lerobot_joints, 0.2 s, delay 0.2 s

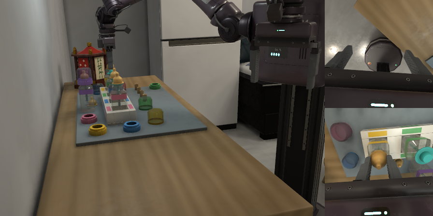R joints -5 134 -44 76 -51 54 -64, 282 -706 163, 0 0 -100, 59 81 0, 31. L joints 140 17 -125 90 -75 47 154, 501 104 230, 0 0 -100, 0 -100 0, 110. Torso joints 573. Base. Camera 1180 332 384, -73 -61 -30, -63 77 -3
{"right_j1.pos": -4.5, "right_j2.pos": 133.7, "right_j3.pos": -43.9, "right_j4.pos": 76.0, "right_j5.pos": -50.9, "right_j6.pos": 53.6, "right_j7.pos": -64.2, "right_grip.pos": 28, "left_j1.pos": 139.8, "left_j2.pos": 17.4, "left_j3.pos": -124.9, "left_j4.pos": 89.9, "left_j5.pos": -74.6, "left_j6.pos": 46.7, "left_j7.pos": 154.1, "left_grip.pos": 100, "t1.pos": 572.6, "forward.pos": 0.0, "left.pos": 0.0, "turn_left.pos": 0.0}

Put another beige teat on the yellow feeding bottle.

{"right_j1.pos": -4.6, "right_j2.pos": 133.6, "right_j3.pos": -43.7, "right_j4.pos": 76.1, "right_j5.pos": -50.9, "right_j6.pos": 53.0, "right_j7.pos": -64.0, "right_grip.pos": 49, "left_j1.pos": 139.8, "left_j2.pos": 17.3, "left_j3.pos": -124.9, "left_j4.pos": 89.9, "left_j5.pos": -74.6, "left_j6.pos": 46.8, "left_j7.pos": 154.1, "left_grip.pos": 100, "t1.pos": 572.5, "forward.pos": 0.0, "left.pos": 0.0, "turn_left.pos": 0.0}
